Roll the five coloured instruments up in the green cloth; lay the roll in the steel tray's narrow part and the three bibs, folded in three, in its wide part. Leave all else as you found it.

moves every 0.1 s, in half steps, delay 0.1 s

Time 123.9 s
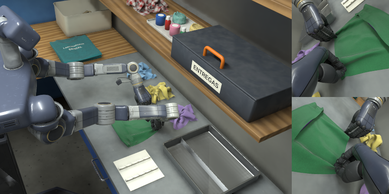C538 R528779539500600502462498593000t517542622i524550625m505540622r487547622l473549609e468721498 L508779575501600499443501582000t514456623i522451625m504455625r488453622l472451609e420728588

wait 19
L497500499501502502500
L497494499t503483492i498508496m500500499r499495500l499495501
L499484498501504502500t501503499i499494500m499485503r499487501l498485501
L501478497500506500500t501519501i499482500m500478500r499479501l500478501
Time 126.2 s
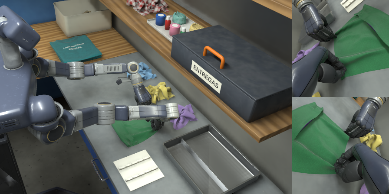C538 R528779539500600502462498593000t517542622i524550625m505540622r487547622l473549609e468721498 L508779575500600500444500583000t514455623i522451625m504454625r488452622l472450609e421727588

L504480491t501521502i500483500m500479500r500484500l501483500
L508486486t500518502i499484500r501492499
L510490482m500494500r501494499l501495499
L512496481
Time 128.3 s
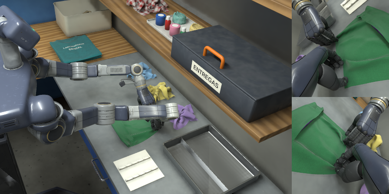C538 R528779539500600502462499593000t516542622i524550625m505540622r487547622l473549609e468721498 L512779570500600500446500584033t515478624i521430625m504430626r488429622l472426609e425726585

hold
Lt500494500i500504500m500505500r500505500l500505500
L498508497
Lm500505500r500505500l500505500
Lt500498500i500505500m500505500r500505500l500505500
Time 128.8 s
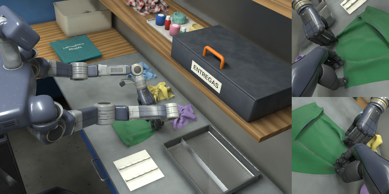C538 R528779539500600502462498593000t516542622i524550625m505540622r487547622l473549609e469721498 L512779570500600500446500584031t515478625i521431625m504433626r488432622l472430609e426726585

Li500505500m500505500r500505500l500505500
Li500505500m500506500r500505500l500505500
Li500506500m500506500r500505500l500505500
L497508499i500507500m500506500r500505500l500505500
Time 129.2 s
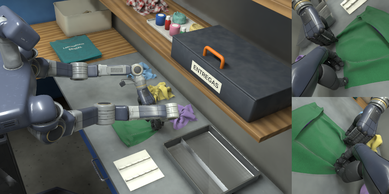C538 R528779539500600502462498593000t516542622i524550625m505540622r487547622l473549609e469721498 L513779570500600500446499584027t515479625i521435626m504439626r488438622l472436609e426726585

Li500503499m500506499r500505500l500506500
Lt500498499m500506500r500505500l500506500
L497510502i500501499m500505500r500505500l500506500
Lm500505500r500505500l501506500
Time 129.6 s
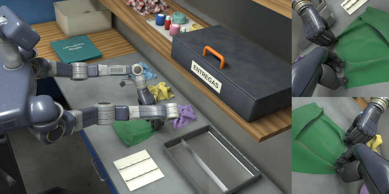C538 R528779539500600502462498593000t516542622i524550625m505541622r487547622l473549609e468721498 L513779569500600500446500584020t515477625i521436626m504447625r488445622l472443609e426726585

L496510500i500501500m500506500r500505500l501506500
Lt501486497i500506498m500502498r500501500l501500500
Lt502474493i499513496m501504497l500499500
Lt504467488i499518494m501506496r500500499l500499500
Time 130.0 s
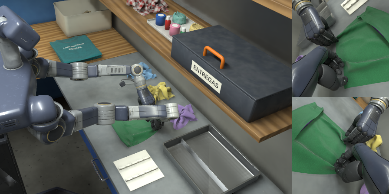C538 R528779539500600502462498593000t516542622i524550625m505541622r487547622l473549609e468721498 L513779569500600500446500584015t515475624i521436625m504452625r488450622l473449610e426726585

Lr500501500
L498506501t501486494i500511496m500506497r500503500l500502500
L498508501i500511496m500505498l500502500
L499508498t501489496i499513496m500506498r500503500l500503500
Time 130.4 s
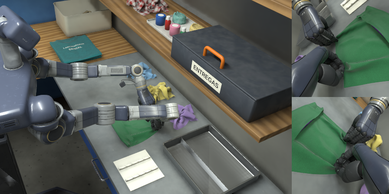C538 R528779539500600502462498593000t516542622i524550625m505541622r487547622l473549609e468721498 L513780569500600500446500584000t517452618i521445623m505456623r488450622l472448610e426726584

Lt501488495
Li499513495
L499508498t502486494i500514495
hold
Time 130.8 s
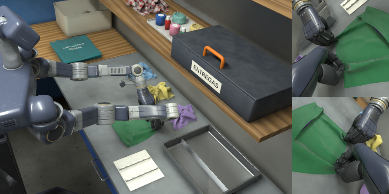C538 R528779539500600502462499593000t516542622i524550625m505541622r487547622l473549609e468721498 L513779569500600500446500584000t516452619i520446624m504459623r488453622l472451610e426726584

R499500498500500500500 L499500498500500500500t502486493
Lt502485493i498514494
Lm501503498
hold
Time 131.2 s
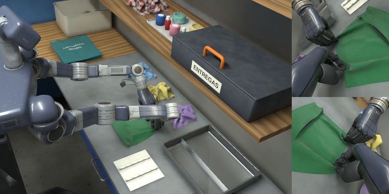C538 R528779539499600502462498593000t516543621i525550625m505541622r487547622l473549609e468721498 L513779569500600499446500584000t516452619i522447625m504459623r488453622l472451610e426726584

Li498515493
hold
hold
hold
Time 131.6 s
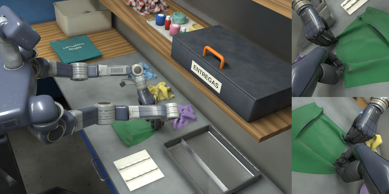C538 R528779539500600502462498593000t516543621i525550625m505541622r487547622l473549609e468721498 L513779569500600499446500584000t515451619i519445625m504458623r488453622l472451610e426726584

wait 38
L500500500
L500498500t502495497i501509496m500495500r499493501l498494501
L499496498499502498500t500516504i502492501m498479504r499477502l497483502
L499494498498504497500t500532505i501479501m499465503r498467502l499470500
L497492499t499533505i501481501m499470503r500477500l501476499
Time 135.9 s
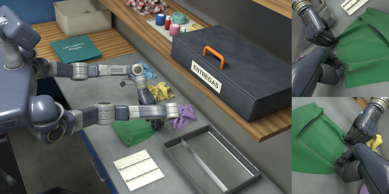C538 R528779539500600501462498593000t516543621i525550625m505541622r487547622l473549609e468721498 L513779569501600499448502585009t516463622i520438626m503440626r486433624l470435611e426726584

L496490498497502499500t499523502i501483500m502485499r502491498
L496488498496502498500i501491499m501491499r502496498l502492499
L499488498t500504500
L497488499500502500500
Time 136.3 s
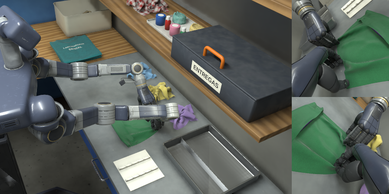C538 R528779539500600501462498593000t516543621i525550625m505541622r487547622l473549609e468721498 L513777569502600497449504586049t515486624i521421625m504422625r488422622l472419610e426726585

L496488498500502500500
L492490495
L491494496
L491500496
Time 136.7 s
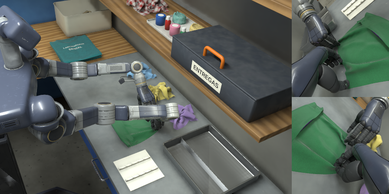C538 R528779539500600501462498593000t516543621i525550625m505541622r487547622l473549609e468721498 L512775569502600497449504586052t515486624i521420625m504419625r488420622l472417610e425726586

L492506498
L496508498
L498510497
L498510497
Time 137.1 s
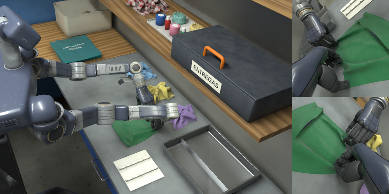C538 R528779539500600501462499593000t516543621i525550625m505541622r487547622l473549609e468721498 L511776569502600497449504586052t515486624i521420625m504419625r488420622l472417610e424727586

L497508499
L499506498
L499504498
hold
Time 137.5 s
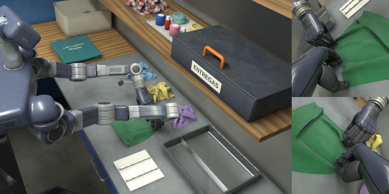C538 R528779539500600501462499593000t516543621i525550625m505541622r487547622l473549609e468721498 L511778569502600496449504586052t515486624i521420625m504419625r488420622l472417610e424728585

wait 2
L499502498
L499504498
L498504497
L498506497
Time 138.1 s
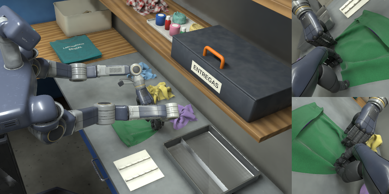C538 R528779539500600501462499593000t516543621i525550625m505541622r487547622l473549609e468721498 L511779569502600497449504586052t515486624i521420625m504419625r488420622l472417610e424728585

hold
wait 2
L497504502
L494504506
L492506507
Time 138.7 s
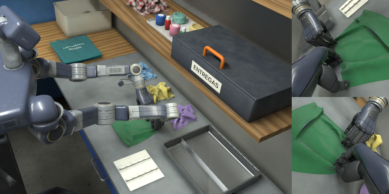C538 R528779539500600502462498593000t516543621i525550625m505541622r487547622l473549609e468721498 L511779569502600497449504586052t515486624i521420625m504419625r488420622l472417610e424728585

L491506508t500502501
L490506511t500504501
L491506512t500506501
L489506513t500509501
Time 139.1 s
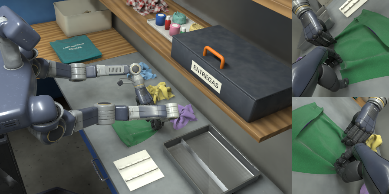C538 R528779539500600502462498593000t516543621i525550625m505541622r487547622l473549609e468721498 L510779570502600497450504586046t515480624i521419625m504419625r488420622l472417610e423728586

L489506513t500511501
L488506512t500512500
L488506512t499513500
L492506510t499513500
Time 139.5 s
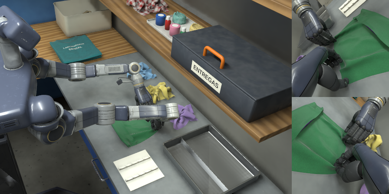C538 R528779539500600502462498593000t516543621i525550625m505541622r487547622l473549609e468721498 L509779572502600497450504586047t515482624i521419625m504419625r488420622l472417610e422728586

L494506506t500511500
Lt500511500
L495506503
hold
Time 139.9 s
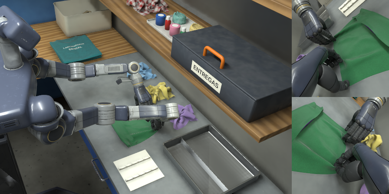C538 R528779539500600502462498593000t516543621i525550625m505541622r487547622l473549609e468721498 L508779573502600497450504586053t515488624i521419625m504419625r488420622l472417610e422728587

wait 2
Lt500507500
Lt500505500r500501500l500501500
Lt500496500i500503500m500501500r500505500l500506500
Lt501491500i500505500m500502500
Lt501490500i500505500m500503500
Li500504500m500503500r500503500l500503500
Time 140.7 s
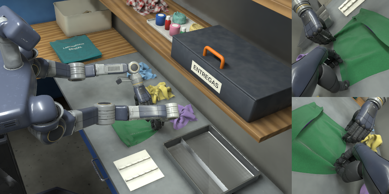C538 R528779539500600501462498593000t516543621i525550625m505541622r487547622l473549609e468721498 L508779574502600497449504586050t515486624i521422625m504420625r488423622l472422610e422728587

Lt500494500m500503500r500503500l500503500
L500506496500500500500t500496500r500504500l500503500
L499508494501500502500l500503500
L499510494504500502500m500501500r500503500
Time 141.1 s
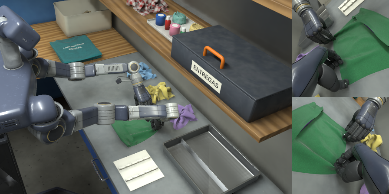C538 R528779539500600501462499593000t516543621i525550625m505541622r487547622l473549609e468721498 L508779574502600498449503586044t515484625i521426625m504424625r488428622l472426610e422728587

L500510496505500504500t500497500
L500508496504500502500
L498508497l500501500
hold
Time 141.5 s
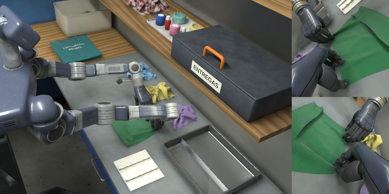C538 R528779539500600501462499593000t516543621i525550625m505541622r487547622l473549609e468721498 L508779574500600501449499586043t515484625i521427625m504425625r488430622l472427610e423727587

L497510499
Ll500501500
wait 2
Lt500495499i500501500m500501500r499501500
L498510497t501485497i500506499m500504499
Lt502474494i500512498m500507499
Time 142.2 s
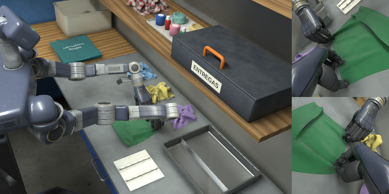C538 R528779539500600501462499593000t516543621i525550625m505541622r487547622l473549609e468721498 L508779574500600501449500586039t515481624i521427625m504426625r487431622l472429610e422728587

L498508497t503469491i500516497m500509498l500501500
L497508499t502477493i500515497m500508499r500502500l500503500
L497508499t501486495i500514497m500508499r500505500l500505500
Li499511497m500507499r500507500l501506500
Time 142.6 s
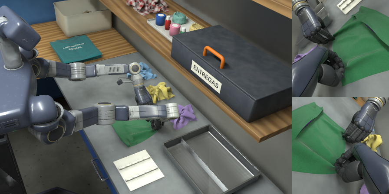C538 R528779539500600502462498593000t516543621i525550625m505541622r487547622l473549609e468721498 L509780573500600500449500586000t517451616i521440623m504436623r487433622l472431610e423728586

L496508500t500495498i499510497m500506499r500507500l501506499
L496508500t501494499i499511497m500505500r500505500l500505499
L497510499t501494498i500512497r500504500l500504500
Lt501493498m500503500r500503500l500503500
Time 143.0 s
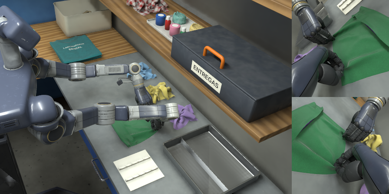C538 R528779539500600502462498593000t516543621i525550625m505541622r487547622l473549609e468721498 L509780573500600500449500586000t517449616i520442623m504442622r487440622l472437609e423728586

L497510502t501492496i500512496m501504499r500504500l500504500
L496510500t501491496i499512496l500504500
Li499513496m500503500r500503500
L496510498t502491496l500502500
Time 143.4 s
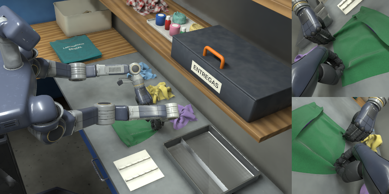C538 R528779539500600502462498593000t516543621i525550625m505541622r487547622l473549609e468721498 L509780572500600500449500586000t516449617i521443624m505445622r487444622l472442609e423728586

Lt502490495i499514495m500504499r500502500l500502500
Lt502488495r500502500l500502500
Li499514495m500504499l500502500
L497510499
Lt503487494r500502500l500502500
Lt503486493i499515494m501505498
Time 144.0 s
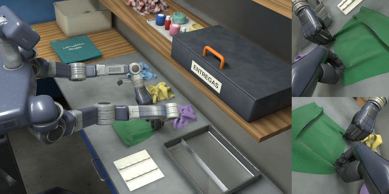C538 R528779539500600501462499593000t516543621i525550625m505541622r487547622l473549609e468721498 L509779572500600500449500586000t515449619i521445624m504447623r487447622l472446609e423728586

hold
Li499515494r501501499
Ll500501500
Lr500501500
R499498498 L497510499
R500492496 L496502498i499515494
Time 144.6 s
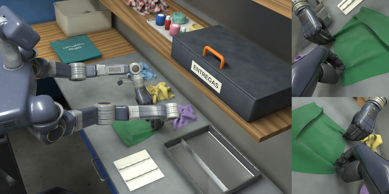C538 R528779539500600501462499593000t516543621i525550625m505541622r487547622l473549609e468721498 L509779572500600500449500586000t515450619i521445625m505447623r487449622l472447609e423728586

R501484495 L495492499t503485493
R497472495502498499500 L492480495m500505498
R490466492 L490468492502500499500i499516493
R484468489502500496500 L485466490503500494500t503485492i499517493m500506498r500501500l501501500
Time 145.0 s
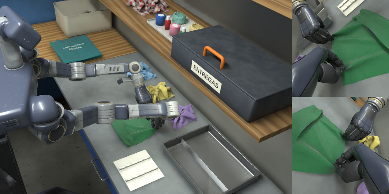C538 R528775539500600502461498592000t516543621i525550625m505541622r487547622l473549609e468720499 L509777572500600501449499586000t515449619i521444625m504447624r487449622l472447609e422728587

R481474488505500492500 L481472488504500491500
R482480490504500491500 L481480491505500492500
R485486490504500491500 L483486491505500492500t503485492r500501500l500501500
R491492493 L491492493t503485492
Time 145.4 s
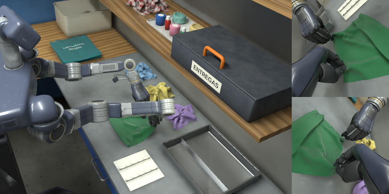C538 R525770537506600505461498592000t516544621i525551625m505541622r487547622l473549609e461722503 L505771570506600504449499586000t515448619i524447625m504449624r487450622l473448609e417730589

R496498498 Lm500505497
Li496515493r500499500l500498500
Ll500498500
R498498497 L498498497i497516493m501505498
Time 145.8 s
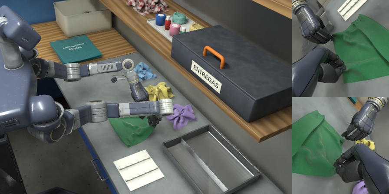C538 R524769536507600505461498592000t516544621i525551625m505541622r487547622l473549609e459723503 L505771570507600505449500586000t514448619i521446625m503449623r487450622l473448609e415731590

Lt503490496i499514495m501503499r500499500
Lt502499499i499508497m501501500
Lt500505501i498504499m500500501
L501498497t500510502i499499500m500495501r500494501l499495501
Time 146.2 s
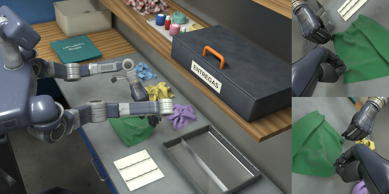C538 R524769536507600505461498592000t516544621i525551625m505541622r487547622l473549609e459723503 L505771570507600505449500586000t515449620i523446625m504449624r487449622l472447609e415731590

L501498497498500501500t499524504i500485502m499485502r500487501l498483502
L502498496498500504500t499531504i501474502m499473502r500475501l500473500
L505500497498502504500t499532503i500476501m500480501r500474499l500480500
L505500497498502504500i499485499m500487500r500483499
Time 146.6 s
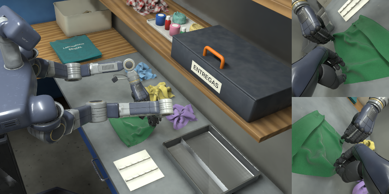C538 R524769536507600505461498592000t516544621i525551625m505541622r487547622l473549609e459723503 L505771569505600503449500586029t514474624i523428628m503430626r487431623l471427611e416731589

L502500496t500510500m501492499r500492499l501493499
L504498495498502504500t501503500i499498499
L505500497499502505500
L507502496498500504500i499500499m500499500
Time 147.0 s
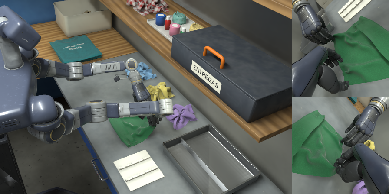C538 R524769536507600505461498592000t516544621i525551625m505541622r487547622l473549609e459723503 L507771569502600501451500587054t514488624i522419626m504419625r487419622l472417609e420728588

L509504495498500504500t501499500
L508506498
L507508496
L505510497
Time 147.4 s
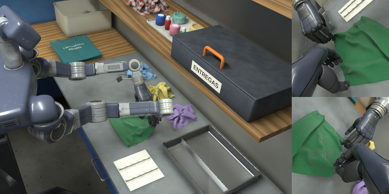C538 R524769536507600505461498592000t516544621i525551625m505541622r487547622l473549609e459723503 L509772568500600500451500587053t515488624i521419625m504419625r487419622l472417609e422727587

L503510498
L501512497
L498512497
L499512498
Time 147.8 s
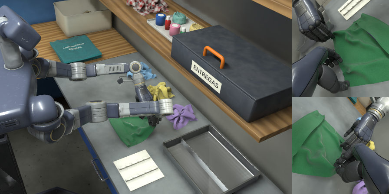C538 R524769536507600505461498592000t516544621i525551625m505541622r487547622l473549609e459723503 L509775568500600500451500587053t515487624i521419625m504419625r487419622l472417609e423727586

L499512498
L499510498
L497508499
L497506499
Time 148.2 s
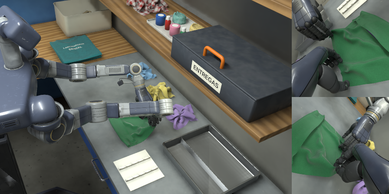C538 R524769536507600505461498592000t516544621i525551625m505541622r487547622l473549609e459723503 L510778568500600500451500587053t515487624i521419625m504419625r487419622l472417609e424728585

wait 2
L498498497
hold
L499502498
L499506498
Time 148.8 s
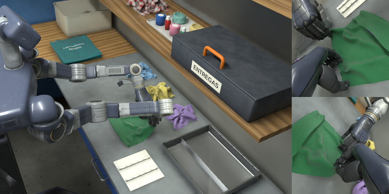C538 R524769536507600505461498592000t516544621i525551625m505541622r487547622l473549609e459723503 L510779568500600500451500587053t515487624i521419625m504419625r487419622l472417609e423729585

L498506497
L497508499
L497510499
hold
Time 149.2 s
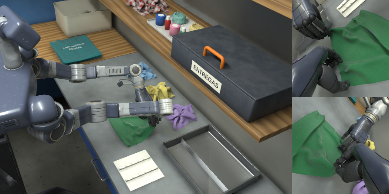C538 R524769536507600505461498592000t516544621i525551625m505541622r487547622l473549609e459723503 L510779568501600500451501587053t515488624i521419625m504419625r487419622l472417609e424729584

hold
Lt500494500i500505500m500505500r500505500l500504500
hold
Lr500505500l500504500
Lt500499500i500505500m500505500r500506500l500504500
